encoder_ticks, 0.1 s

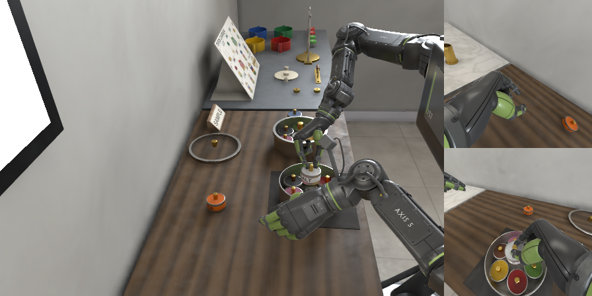R joints 85 55 -107 134 32 -40 109, 386 -49 118, -9 60 -80, 99 14 -1, 2, tips 15 34 124, 16 57 126, 7 45 63, -10 43 56, -22 42 51. L joints 42 65 -50 136 18 -78 134, 491 240 186, 61 -46 -64, -61 -79 -1, 13, tips 15 -27 124, 15 -66 125, 7 -44 74, -10 -40 66, -21 -39 60. Torso joints 464. Base. Camera 466 875 778, 15 -83 -54, -99 -13 -7
3016,2678,836,3569,2417,1591,3286,2,15,34,124,16,57,126,7,45,63,-10,43,56,-22,42,51,2520,2787,1485,3593,2247,1163,3571,13,15,-27,124,15,-66,125,7,-44,74,-10,-40,66,-21,-39,60,464,0,0,2048

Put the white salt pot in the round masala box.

2966,2673,838,3551,2366,1601,3295,0,17,48,120,18,43,121,7,45,62,-10,43,55,-21,42,51,2520,2787,1485,3593,2247,1163,3571,13,15,-27,124,15,-66,125,7,-44,74,-10,-41,66,-21,-39,60,464,0,0,2048
